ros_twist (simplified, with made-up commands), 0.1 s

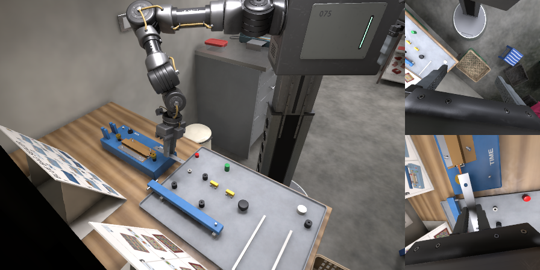R 301 -563 116, 24 -15 -96, -80 53 -28, 19. L 296 112 466, 0 0 -100, 0 100 0, 110. Camera 922 -393 714, -77 -5 -64, -5 100 -2

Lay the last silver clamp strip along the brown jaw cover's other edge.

right_twist: {linear: {x: -0.162, y: -0.215, z: -0.001}, angular: {x: -0.10, y: -0.16, z: 0.00}}
right_gripper: {position: 0.000}
left_twist: {linear: {x: 0.000, y: 0.000, z: 0.000}, angular: {x: 0.00, y: 0.00, z: 0.00}}
left_gripper: {position: 0.110}
